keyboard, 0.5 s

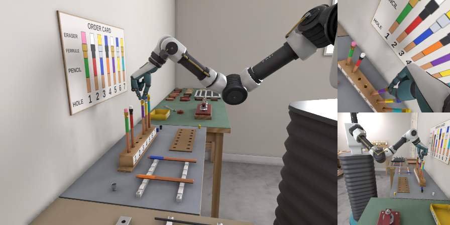R -110 162 858, -1 100 7, -100 0 -8, 0, tips 15 40 125, 17 53 126, 6 43 75, -10 40 66, -22 39 59. Base. Camera 1254, 0 26 97, 100 1 0

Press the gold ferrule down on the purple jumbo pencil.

> d1 f16 k3 thumb 1 3 -2 index 0 -5 -2 middle 0 0 -5 ring 0 0 -4 little 1 1 -3
